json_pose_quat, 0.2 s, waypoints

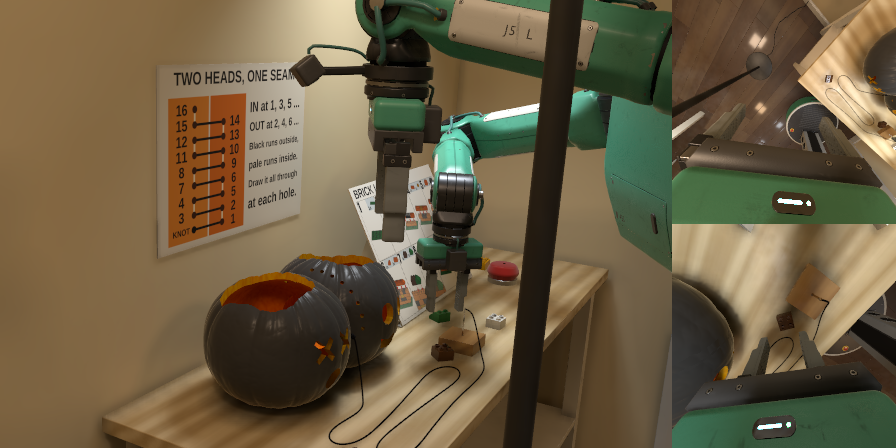R 402 -171 865, 0 0 -100, -98 -22 0, 44. L 567 420 1163, 0 0 -100, 0 -100 0, 110. Base. Camera 636 1219 1345, -2 -97 -24, -100 1 5
{"right": {"position": [0.402, -0.171, 0.865], "rotation": [0.001, -0.780, 0.625, -0.001], "gripper": 0.044}, "left": {"position": [0.567, 0.420, 1.163], "rotation": [0.001, 1.000, 0.000, -0.001], "gripper": 0.110}, "base": [0.000, 0.000, 0.000]}

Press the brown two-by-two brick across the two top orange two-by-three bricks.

{"right": {"position": [0.404, -0.166, 0.825], "rotation": [0.004, -0.799, 0.601, -0.001]}, "left": {"position": [0.566, 0.419, 1.163], "rotation": [0.000, 1.000, 0.000, -0.001]}}
